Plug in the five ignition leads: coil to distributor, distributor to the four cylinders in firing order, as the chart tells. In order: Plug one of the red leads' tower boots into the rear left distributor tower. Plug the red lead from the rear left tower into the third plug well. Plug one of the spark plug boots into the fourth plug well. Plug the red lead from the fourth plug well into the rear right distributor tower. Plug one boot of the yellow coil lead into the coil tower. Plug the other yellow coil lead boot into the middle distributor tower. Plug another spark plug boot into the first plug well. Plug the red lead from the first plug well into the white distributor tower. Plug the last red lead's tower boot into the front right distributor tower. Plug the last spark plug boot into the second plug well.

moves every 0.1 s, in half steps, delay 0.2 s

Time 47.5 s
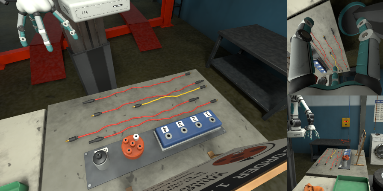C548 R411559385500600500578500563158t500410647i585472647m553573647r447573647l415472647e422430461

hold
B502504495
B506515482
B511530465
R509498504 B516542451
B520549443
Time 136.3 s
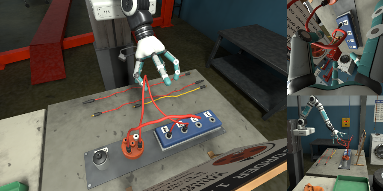C548 R513578347533579449585498553099t500442647i613464629m534547647r466547647l391465633e473443428

R471510566511500510500
R477510553509500506500
R486506530505500504500
R493502512
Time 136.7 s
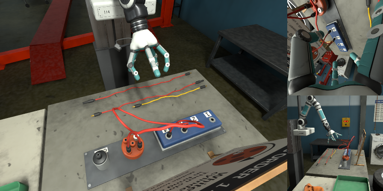C548 R507581362527586456585500552099t500442647i613464629m534547647r466547647l391465633e471439436

hold
hold
hold
hold
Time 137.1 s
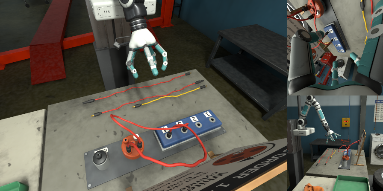C548 R506582365526587457585500552099t500442647i613464629m534547647r466547647l391465633e471438437

hold
hold
hold
hold
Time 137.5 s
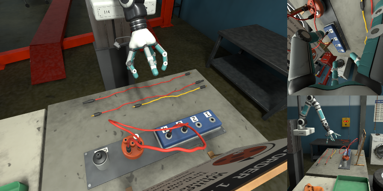C548 R506582365526587457585500552099t500442647i613464629m534547647r466547647l391465633e471438437

hold
hold
hold
R498498501
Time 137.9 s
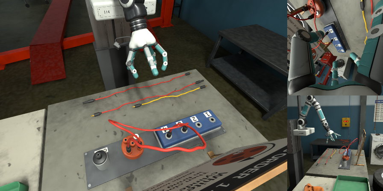C548 R506582365526587457585500552099t500442647i613464629m534547647r466547647l391465633e471438437

hold
hold
R495512503502494503500t500503500m498497500r502497500l496498496
R493526507504490510500t500507500m496494500r504494500
R491538508504484514500t500510500m494492500r506492500
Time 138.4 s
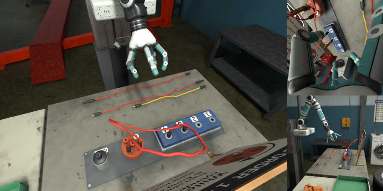C548 R506582365526587457585500552099t500442647i613464629m534547647r466547647l391465633e471438437

R492542510505476518500t500511500m494491500r506491500
R490544511506472520500t500511500m494491500r507491500
R490542511504472521500t500511500m493490500r507490500
R490540511503472519500t500511500m493490500r507490500
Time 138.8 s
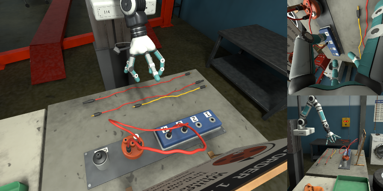C548 R504591367521591464576508565077t500454647i613464629m527538647r473538647l389464631e474443429

R492538510505470518500t500511500m493490500r507490500
R494536509505470518500t500511500m493491500r507491500
R492534510505470518500t500503500m497496500r503496500
R493534507504470517500t500508497i498500502m495494497r504494497l499500499
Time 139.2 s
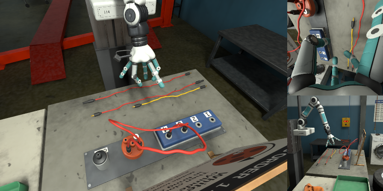C548 R503599368515594471560515579052t500467647i613464629m520528647r480528647l389464631e477446424

R491534508505470516500t500502500i500499500m499498500r501498500l498500498
R493532507505470516500t500502500i501500500m499498500r501498500
R493532507508468516500t500508497i498501502m495493497r505493497l499500499
R494534509510468515500t500500501i500501500m500499500r501500500l497499497
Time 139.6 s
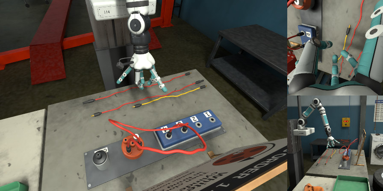C548 R501608370508597477535519592036t500475646i612463629m515521646r485521646l390464632e482453417

R492534510509468513500t500501500m499499500r501499500
R491534508508468512500t500507496i500500499m496494497r504494497l499499499
R492536510509468513500t500500501i503499497m500501500r499501500l497499497
R494538509509468513500t500504499i502499498m498497499r502497499l499499499
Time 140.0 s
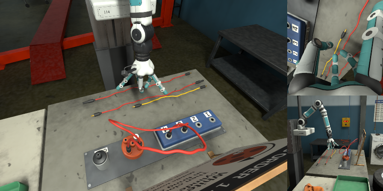C548 R500616372501599484509516598029t500478645i610465632m514518646r487519645l390465632e485459412

R492540510510468512500t500495503i504498496m503504503r497504503l497499497
R491544508511470510500
R491548508511470510500
R490550506510476508500i504499496
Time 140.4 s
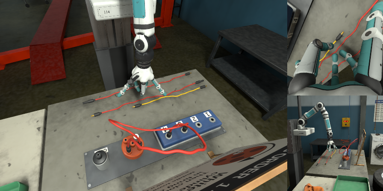C548 R499624374495599490487509599024t500481645i609465633m512517645r488517645l389464631e488465408

R490548504508482505500t500499500
R493540500504490502500
R494530499i503499498
R496516500
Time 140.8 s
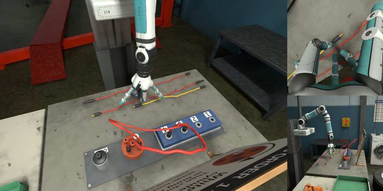C548 R497636375490599497467500595032t500477646i610464632m514519647r486519647l389464631e491476401

Ri502499498
hold
hold
hold
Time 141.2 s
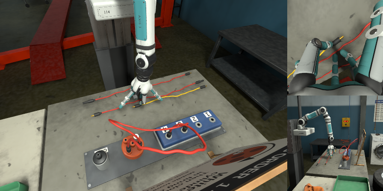C548 R497639375490599497467500594032t500476646i613463629m514519647r486519647l389464631e491478400

R487514499500496500500
R479532497500490500500
R485536498
R496532500
R498526501
